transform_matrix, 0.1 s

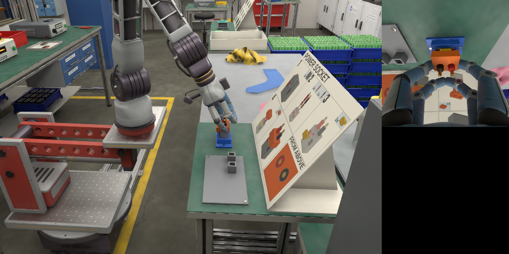R 707 -286 72, 46 0 -89, 0 100 0, 41, tips 18 -28 146, 18 30 146, -18 5 140, -18 -5 140. Camera 673 -1120 517, -9 87 -49, 100 9 -2
matrix: -0.886 0.000 0.464 0.707 0.003 1.000 0.004 -0.286 -0.464 0.005 -0.886 0.072; gripper: 0.041; thumb: 0.018 -0.028 0.146; index: 0.018 0.030 0.146; middle: -0.018 0.005 0.140; ring: -0.018 -0.005 0.140

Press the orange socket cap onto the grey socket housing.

matrix: -0.886 0.000 0.464 0.707 0.002 1.000 0.004 -0.286 -0.464 0.005 -0.886 0.066; gripper: 0.027; thumb: 0.018 0.002 0.135; index: 0.018 -0.013 0.126; middle: -0.018 -0.011 0.131; ring: -0.018 0.010 0.132
